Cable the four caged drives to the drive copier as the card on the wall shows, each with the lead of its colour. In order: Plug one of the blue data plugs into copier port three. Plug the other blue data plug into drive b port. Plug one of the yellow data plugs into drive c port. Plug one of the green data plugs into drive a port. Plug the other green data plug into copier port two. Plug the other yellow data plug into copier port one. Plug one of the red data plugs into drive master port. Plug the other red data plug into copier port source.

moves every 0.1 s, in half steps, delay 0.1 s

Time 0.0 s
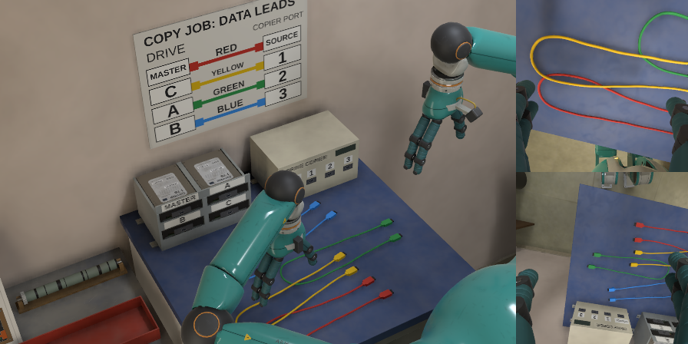C540 R578744562499600500426499433126t500425646i512574647m488574647e638722588 L503801531500600500574500568126t500575645i512426647m488426647e469769470

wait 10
B500501497
B500502488
B500504475
B500505462
B499507452
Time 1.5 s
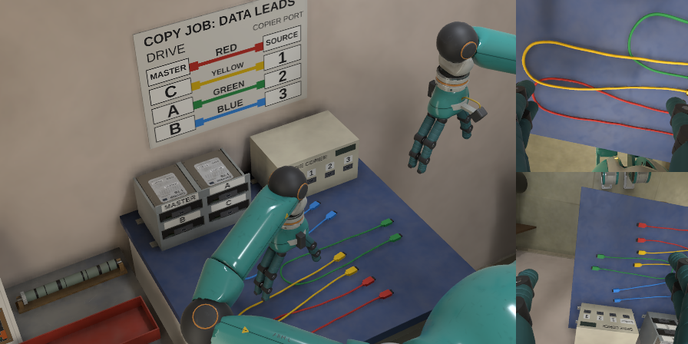C540 R582744562499600500423499437126t500425646i512574647m488574647e641722586 L505801536500600500577500564126t500575645i512426647m488426647e468769474

B499509442
B500510435
B500511428
B500511424
B499512423
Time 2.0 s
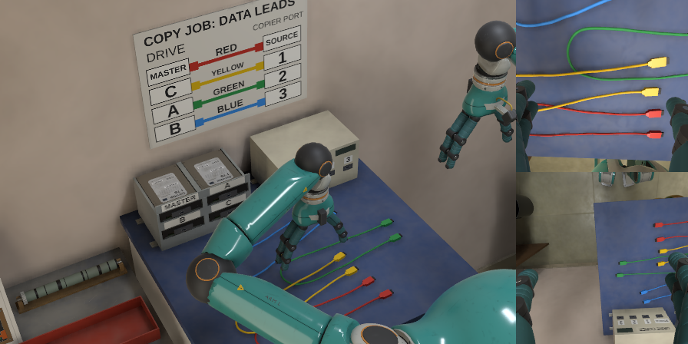C540 R598744562499600500411499454126t500425646i512574647m488574647e662723571 L517801552500600500589500546126t500575645i512426647m488426647e469769501

B499512424
B500511426
B500510431
B500509437
B500508445
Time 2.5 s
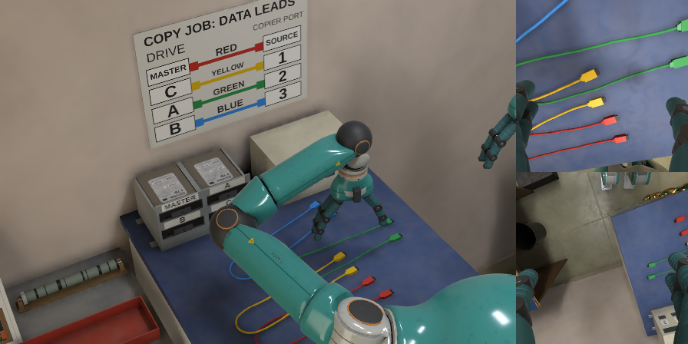C540 R620744556499600501401499483126t500425646i512574647m488574647e683723548 L540801570500600500598500518126t500575645i512426647m488426647e478769534

B500507455
B499505467
B499503480
B500501491
hold
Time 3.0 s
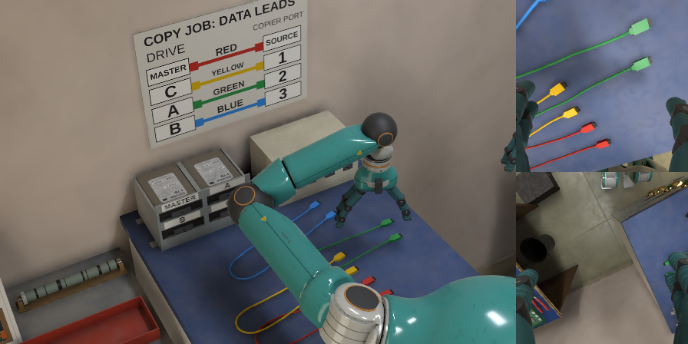C540 R629744551499600501400499496126t500425646i512574647m488574647e691723533 L552801575500600500600500505126t500575645i512426647m488426647e486769550

hold
hold
hold
L498498503500494500500t500496500i500504500m500504500
L496496507500484500500t500488500i500512500m500512500e496484495
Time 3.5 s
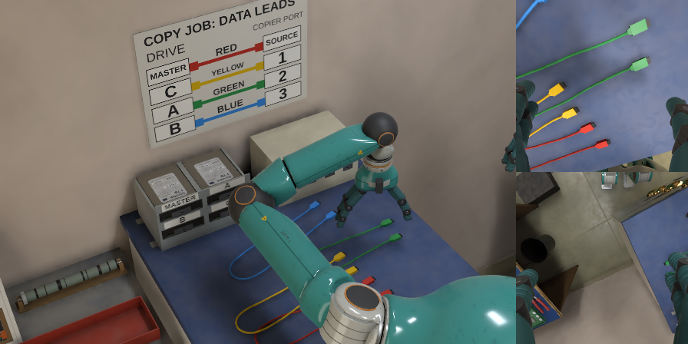C540 R629744551499600501400499496126t500425646i512574647m488574647e691722532 L552801576500600500600500505126t500575645i512426647m488426647e486769550

L490498513500472500500t500488500i500512500m500512500e489466487
L487502518500460500500t500490500i500511500m500511500e487458483
Re500496500 L483504525500446500500t500493500i500511500m500511500e488456481
L480510530500436500500t500494500i500511500m500511500e492470486
L479510532500430500500t500494500i500511500m500511500
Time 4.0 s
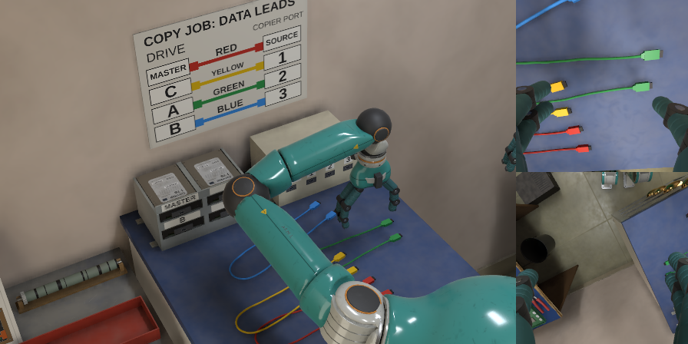C540 R629744551500600501400500496126t500425646i512574647m488574647e691722532 L548801580500600500591500540099t500560646i512444647m488444647e484761547

L476510532500428500500t500494499i500511499m500511499
L476512532500428500500t500493500i500511495m500511495
L478512533502428501500t500492500i500512490m500512490
L478512533502426501500t500491499i500513485m500513485
L478512533500426500500t500491496i500511488m500511488
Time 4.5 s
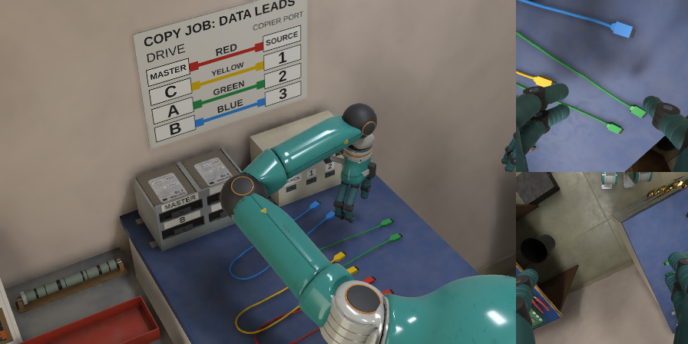C540 R629744551499600501400500496126t500425646i512574647m488574647e691722533 L543804588500600500552500585074t500551646i512460642m488460642e483760546

L476512532500426500500t500491492i500510493m500510493
L476512532502426501500t500491489i500510498m500510498
L478512533502426501500t500488487i500506499m500506499e503494499
L479512532500428500500t500490491i500505500m500505500e503498502
L479512532500430500500t500492495i500503500m500503500e506502506
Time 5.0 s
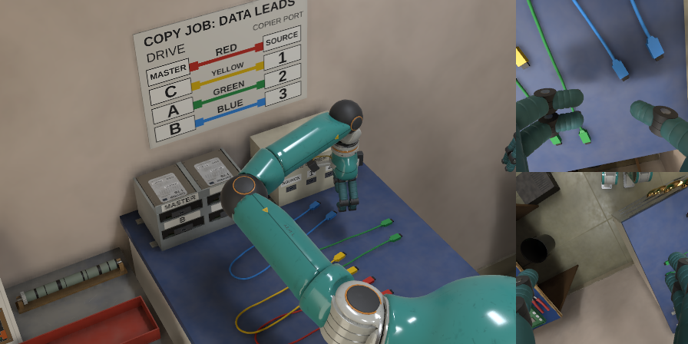C540 R629744551499600501400500496126t500425646i512574647m488574647e691723533 L536807598500600500479500598040t500533632i512476631m488476631e483760546

L480514530500434500500t500494499
L483516525502444501500t500494500
L484518519502454501500t500496500
L491520511500472500500t500496499i500502499m500502499
L497524505500488500500t500498500i500501500m500501500
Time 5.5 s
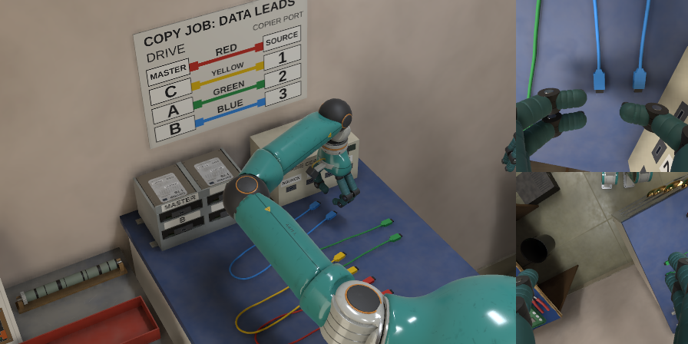C540 R629744551499600501400499496126t500425646i512574647m488574647e691722532 L531811605500600500432500574029t500524630i512479631m488479631e484762547

L499516502t500499499i500502499m500502499
Lt500499500i500499500m500499500
Li500499500m500499500
hold
L501502498
L500512493t500498500i500502500m500502500
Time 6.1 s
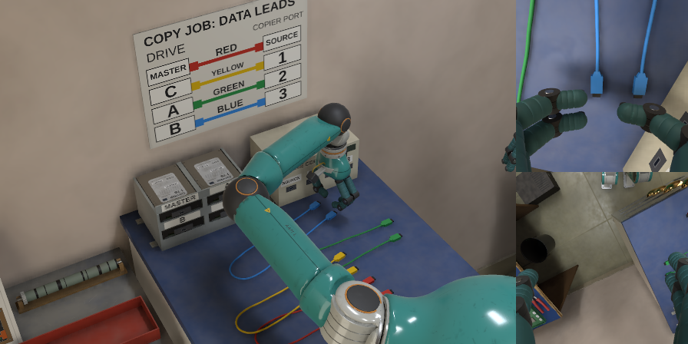C540 R629744551499600501400499496126t500425646i512574647m488574647e691722532 L531814605500600500431500572026t500522629i512479630m488479630e484763548

L498522487
L498532487t500497499
L501536491t500501500i500500501m500500501
L501534494498502499500t500498499i500502499m500502499
L499528497t500501500i500500501m500500501
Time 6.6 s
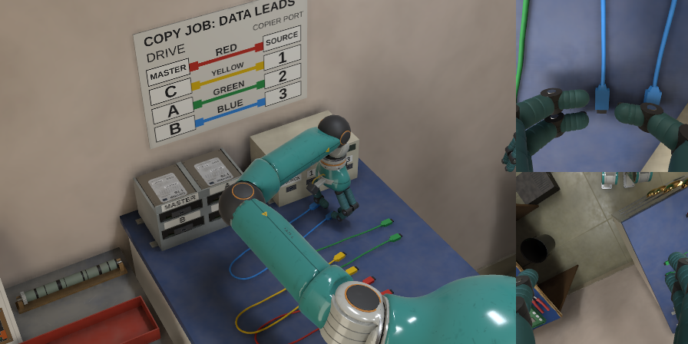C540 R629744551499600501400499496126t500425646i512574647m488574647e691722532 L531821603500600500431500572023t500520629i512481631m488481631e482765547

L500522500500500500500t500500501
L500516500
L500510500t500500501
Li500499500m500499500
hold
Li500499501m500499501
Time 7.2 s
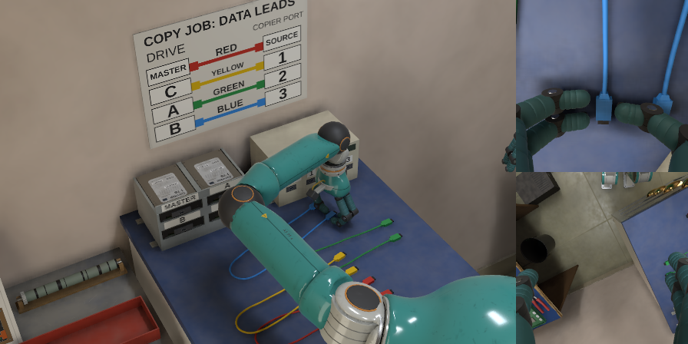C540 R629744551499600501400499496126t500425646i512574647m488574647e691722532 L531825602500600500431500572022t500520629i512481630m488481630e482767547

hold
hold
L500504500t500500501
L497502501
Lt500500501
L497504501i500499501m500499501
L497508501t500501501
L497510501
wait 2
L497508501t500496500i500505500m500505500
L497506501
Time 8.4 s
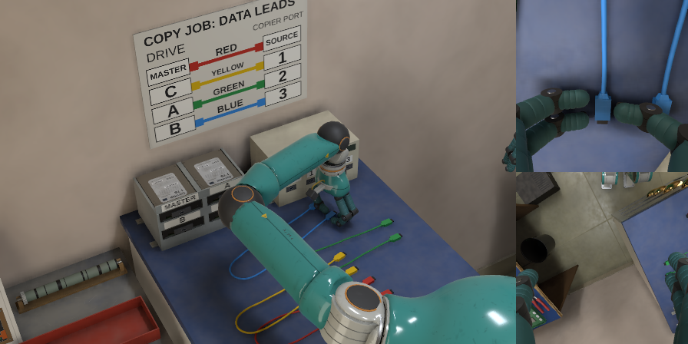C540 R629744551499600501400499496126t500425646i512574647m488574647e691722532 L531824603500600500431500572022t500519629i512481630m488481630e482767546

L497504501t500496500
L498502499t500497500i500505500m500505500
L498500499t500497500i500504500m500504500
Li500505500m500505500
Lt500499499i500501499m500501499
Lt500494496i500505497m500505497
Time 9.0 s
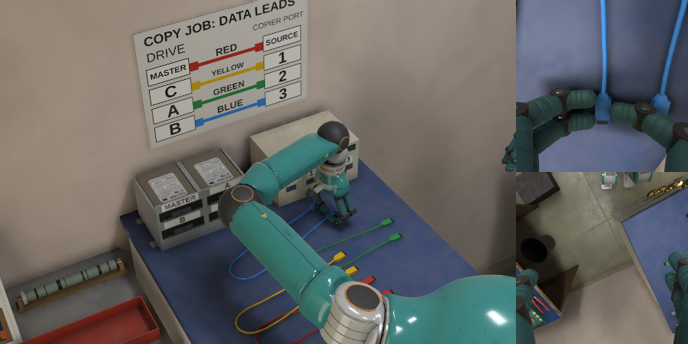C540 R629744551499600501400499496126t500425646i512574647m488574647e691722532 L531824603500600500431500572011t500515630i512487631m488487631e481767546

Lt500489492i500509494m500508494
Lt500488492i500510494m500510494
Lt500488493i500511495m500511495
hold
hold
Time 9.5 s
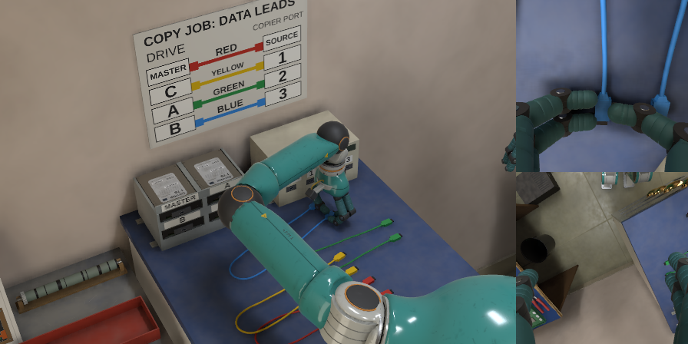C540 R629744551499600501400499496126t500425646i512574647m488574647e691722532 L531824603500600500431500572009t500514628i512488630m488488629e481767546

L500496500
L500490500
L500484500
L502480501
L510472506500496500500
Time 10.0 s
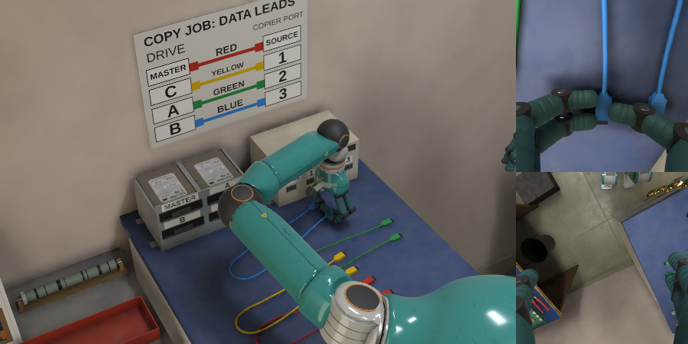C540 R629744551499600501400500496126t500425646i512574647m488574647e691722532 L531823602500600500431500572009t500514629i512488630m488489630e481767546

L522468510500488500500
L533472515502470501500
L538480518504450500500
L543486521504436500500
L545490522504428500500
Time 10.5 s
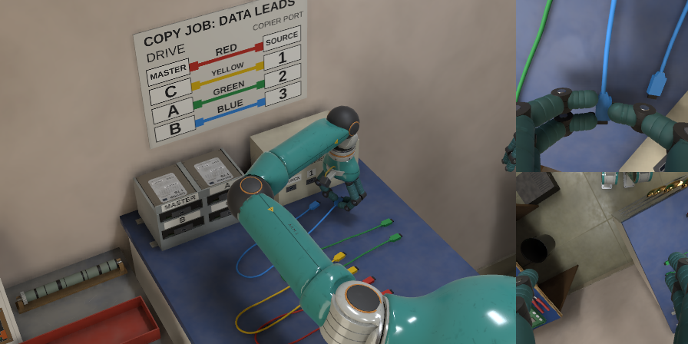C540 R629744551499600501400500496126t500425646i512574647m488574647e691722532 L537816606500600501417499556009t500514629i512488630m488489630e487764550

L547490523504426500500
L547492523505424503500
L545492526505424503500
L538496530503430502500
L519502539503448502500
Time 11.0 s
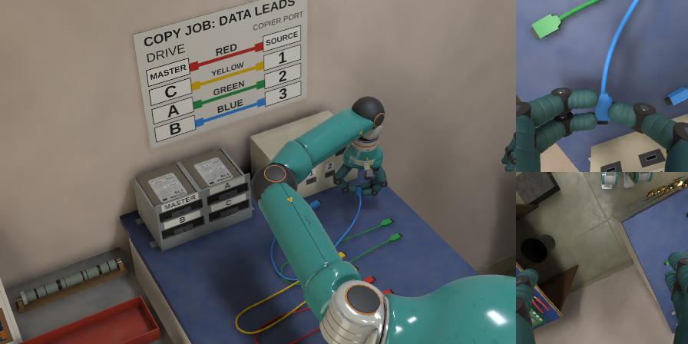C540 R629744551500600501400500496126t500425646i512574647m488574647e691722532 L548813611497600504400497497008t500514629i512489630m488489630e499762556

L498508547502468501500
L486508543
L486504531502496501500
L491502516
L497500505
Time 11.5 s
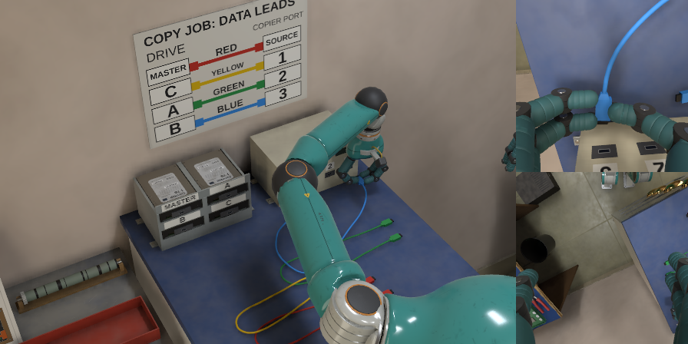C540 R629744551500600501400500496126t500425646i512574647m488574647e691722532 L549814622494600504407496464008t500514629i512489630m488489630e509763560

hold
hold
L496500511
L490498522
L486498527498500499500
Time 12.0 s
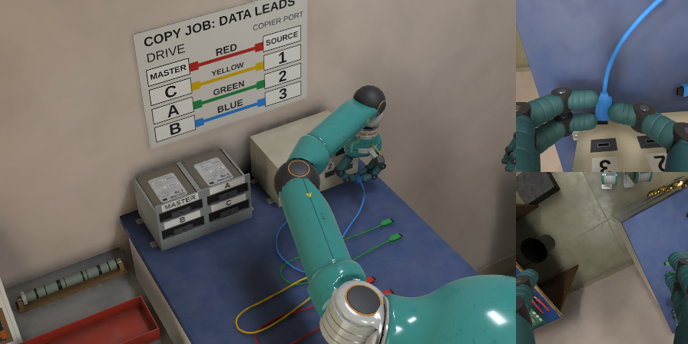C540 R629744551499600501400500496126t500425646i512574647m488574647e691722532 L548814625494600504407496463008t500514629i512489630m488489630e510763561

L487498525
L491500520
L494500515
L494500510
L495500509502500501500
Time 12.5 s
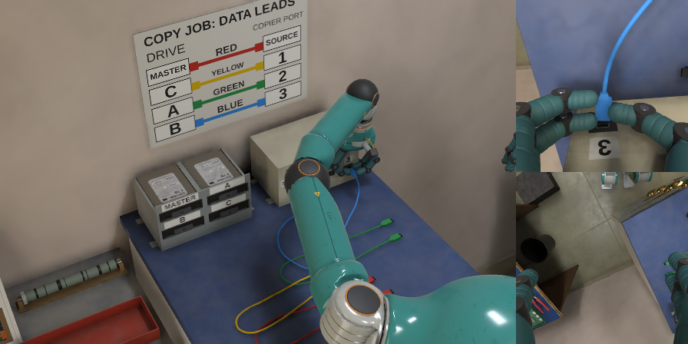C540 R629744551499600501400500496126t500425646i512574647m488574647e691722532 L546814630495600503407496464008t500514629i512489630m488489630e515764562

L494500510505504503500
L493500512507510504500
L490500513509512505500
L488502516509510505500
L488500516505506503500
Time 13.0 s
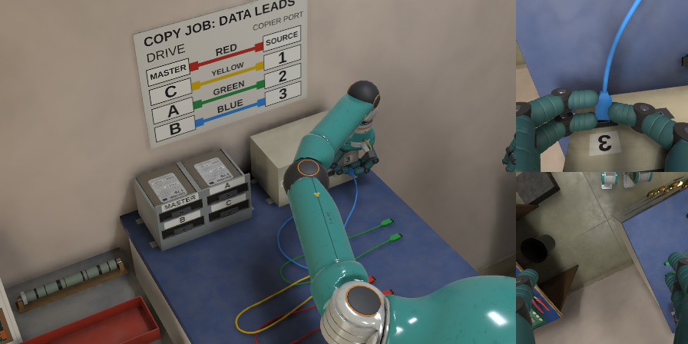C540 R629744550499600501400499496126t500425646i512574647m488574647e691722532 L545814631492599508405495470008t500514629i512489630m488489630e514764562

hold
hold
L490500517504504500500
L487502518508508502500
L486502520511510502500
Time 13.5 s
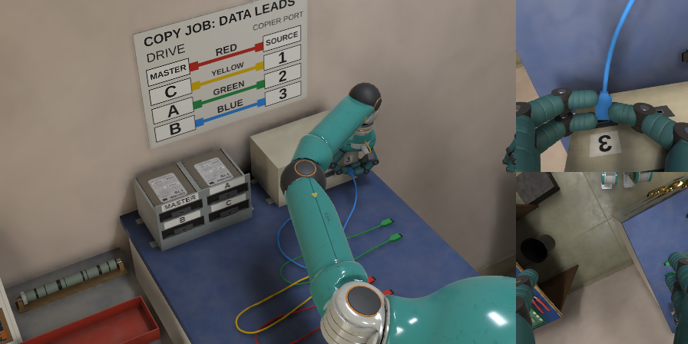C540 R629744550499600501400499496126t500425646i512574647m488574647e691722532 L545814631491599512404494473008t500514629i512489630m488489630e512764561

L486502520509510501500
hold
hold
Lt500490494i500508495m500508495
L490502517501502498500t500497499i500503499m500503499
L492506509508500498500t500501500i500499500m500499500
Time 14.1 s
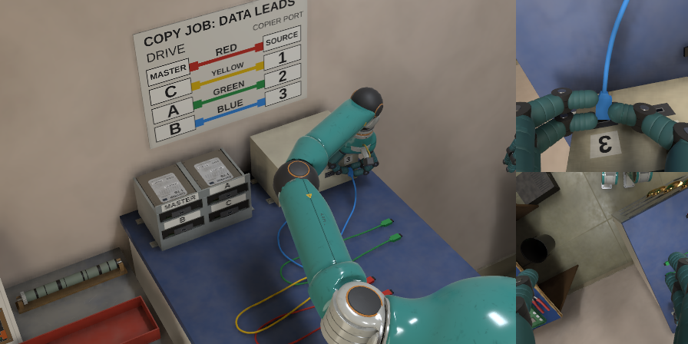C540 R629744550499600501400499496126t500425646i512574647m488574647e691722532 L544814631490598517403494476008t500514629i512489630m488489630e509763560

L497512501515496495500t500502500i500498500m500498500e465494489
L502516492516494493500t500504500i500497500m500496500
L506516485513494494500i500497500
L507508488508496498500t500503500m500497500
L504502493503498499500m500499500
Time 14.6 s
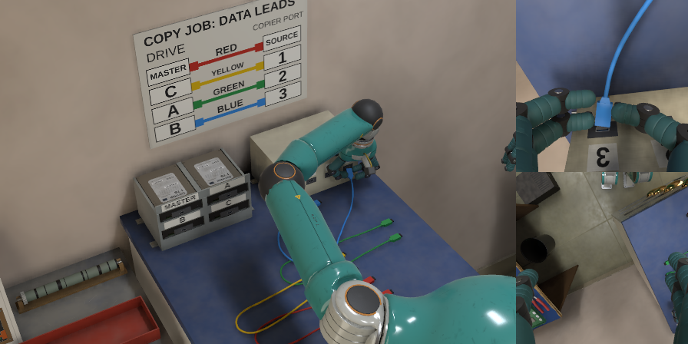C540 R629744551499600501400500496126t500425646i512574647m488574647e691723533 L545817630491596528404500472015t500518629i512486631m488486631e501762557

hold
hold
Lt500494501i500505500m500504500
Lm500505500
Li500505500m500505500
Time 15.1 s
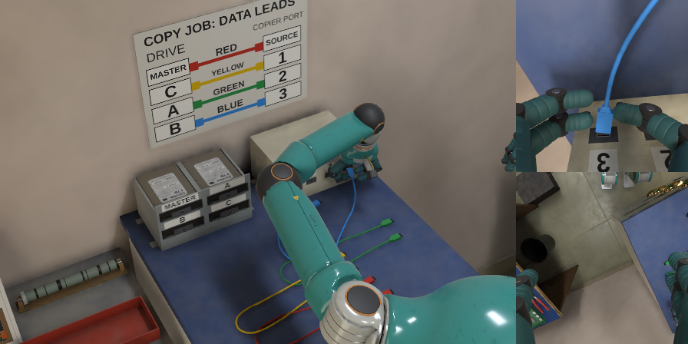C540 R629744551499600501400499496126t500425646i512574647m488574647e691723533 L546817629491595529404500471016t500518629i512485631m488485631e500762557

Lt500501500i500505500m500501500
L499500502i500505499m500500499
L497500501498500499500i500505500
L500500500494500499500t500497498i500501499m500503499
L502496501486500496500t500491495i500504497m500507497
